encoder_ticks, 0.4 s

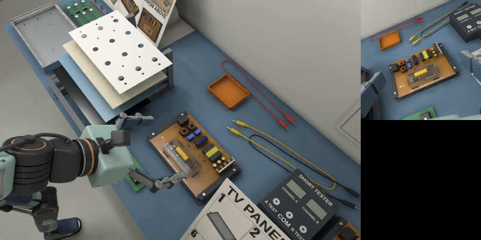R joints 72 44 66 132 -163 19 -62, 582 -43 202, 77 20 -61, 23 -97 -2, 138. Torso joints 430. Base. Camera 545 -308 754, 13 50 -85, 97 -26 0
2864,2549,2796,3549,198,2263,1347,138,430,0,0,2048

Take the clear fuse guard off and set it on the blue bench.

2871,2621,2777,3531,176,2191,1218,138,430,0,0,2048
